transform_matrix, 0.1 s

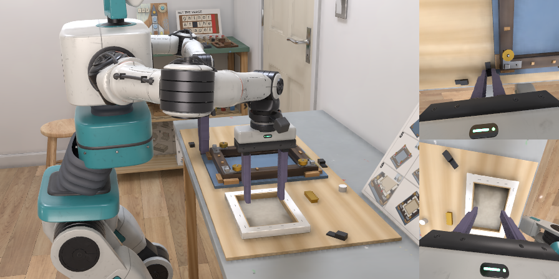R 358 -318 841, 0 0 -100, -100 6 0, 67. L 306 105 810, 0 -1 -100, 2 -100 1, 15. Base. Camera 18 -1316 1350, 20 92 -33, 98 -22 -3
right matrix: -0.058 -0.998 0.002 0.358 -0.998 0.058 0.002 -0.318 -0.002 -0.002 -1.000 0.841; gripper: 0.067
left matrix: 1.000 0.018 -0.004 0.306 0.018 -1.000 -0.014 0.105 -0.005 0.014 -1.000 0.810; gripper: 0.015
base: 0.000 0.000 0.000

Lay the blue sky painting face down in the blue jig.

right matrix: -0.057 -0.998 0.002 0.358 -0.998 0.057 0.001 -0.318 -0.002 -0.002 -1.000 0.838
left matrix: 1.000 0.019 -0.003 0.306 0.019 -1.000 -0.001 0.108 -0.003 0.001 -1.000 0.804; gripper: 0.000
